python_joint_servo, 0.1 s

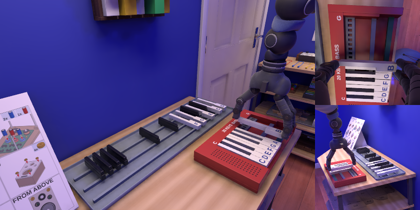R joints 123 48 -126 123 -69 11 -22, 640 -292 84, 1 0 -100, -100 -4 -1, 140, tips 0 -81 177, 15 80 178, -15 81 179. Torso joints 576. Base. Camera 442 356 438, 66 -61 -43, -69 -72 -3
arm.servo_j([2.150, 0.841, -2.207, 2.149, -1.210, 0.200, -0.380])
arm.gripper.move(0.140)
arm.move_thumb(0.000, -0.081, 0.177)
arm.move_index(0.015, 0.080, 0.178)
arm.move_middle(-0.015, 0.081, 0.179)
torso.move(0.576)
base.move(0.000, 0.000, 0.000)

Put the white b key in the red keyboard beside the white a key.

arm.servo_j([2.147, 0.843, -2.209, 2.151, -1.213, 0.200, -0.381])
arm.gripper.move(0.125)
arm.move_thumb(0.000, -0.071, 0.180)
arm.move_index(0.015, 0.073, 0.180)
arm.move_middle(-0.015, 0.073, 0.181)
